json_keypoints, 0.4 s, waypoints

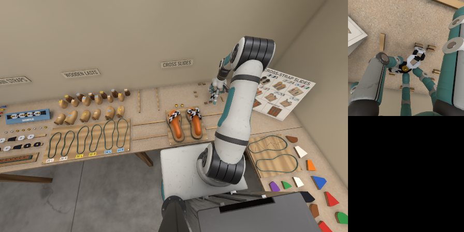R 608 -237 80, 0 0 -100, 63 78 0, 32, tips 0 -24 146, 113 -37 129, 14 19 147, -14 19 147, -113 -37 129. Base. Camera 9 175 862, 48 -7 -87, -15 -99 0
{"arm": {"points": [608.0, -237.0, 200.0, 591.7, -256.9, 80.0, 624.0, -216.8, 80.0], "thumb": [0.0, -23.6, 146.5], "index": [112.9, -36.6, 129.2], "middle": [14.0, 19.4, 146.8], "ring": [-14.1, 19.1, 147.0], "little": [-112.7, -36.9, 129.3]}, "base": [0.0, 0.0, 0.000]}

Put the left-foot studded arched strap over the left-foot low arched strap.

{"arm": {"points": [607.6, -236.7, 200.2, 598.0, -249.0, 80.2, 617.5, -224.8, 80.2], "thumb": [0.0, -17.1, 144.3], "index": [110.4, -36.1, 131.7], "middle": [10.6, 14.4, 144.5], "ring": [-9.8, 13.3, 144.8], "little": [-110.2, -35.4, 131.8]}, "base": [-0.2, -0.2, 0.000]}
